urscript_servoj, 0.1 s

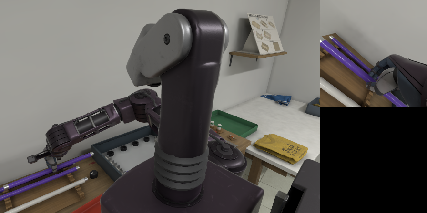R joints 98 18 -109 93 53 -69 93, 587 -2 104, 8 -1 -100, 99 -9 8, 10, tips 12 29 104, 19 51 105, 6 52 105, -8 33 50, -18 33 45. Torso joints 657. Base. Camera -77 179 591, 63 -68 -38, -72 -69 4
servoj([1.7035, 0.3193, -1.9107, 1.6156, 0.9188, -1.2017, 1.6148])
rq_move(223)
set_thumb([0.012, 0.029, 0.104])
set_index([0.019, 0.051, 0.105])
set_middle([0.006, 0.052, 0.105])
set_ring([-0.008, 0.033, 0.050])
set_little([-0.018, 0.033, 0.045])
set_torso([0.657])
set_base([0.000, 0.000, 0.0000])

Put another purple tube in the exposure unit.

servoj([1.7257, 0.4920, -1.9124, 1.7588, 0.9144, -1.1946, 1.5764])
rq_move(255)
set_thumb([0.015, 0.053, 0.093])
set_index([0.018, 0.040, 0.100])
set_middle([0.005, 0.040, 0.099])
set_ring([-0.008, 0.033, 0.049])
set_little([-0.018, 0.034, 0.043])
set_base([0.000, 0.000, 0.0001])
